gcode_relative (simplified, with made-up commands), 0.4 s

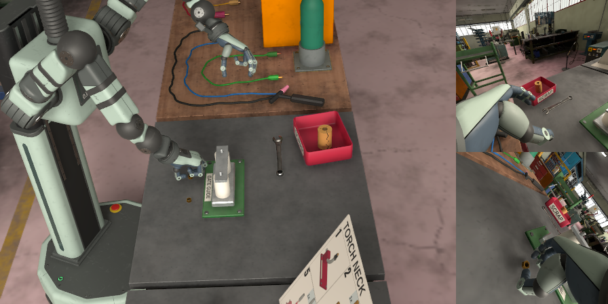R 486 -106 5, -1 0 -100, 74 68 0, 14, tips 14 21 91, 14 58 91, 5 36 62, -8 34 56. L 525 154 188, 22 -60 -77, -93 -36 1, 60, tips 13 -3 104, 20 -75 106, 5 -76 106, -9 -34 55. Base. Camera 1237 -1260 1247, -36 67 -65, 91 41 -8

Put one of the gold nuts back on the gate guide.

T1 G91 G1 X-0.1 Y-0.2 Z-4.0 A0.0 B0.1 C0.2 S13.7
T2 G91 G1 X0.0 Y0.0 Z0.0 A0.0 B0.0 C0.0 S59.9
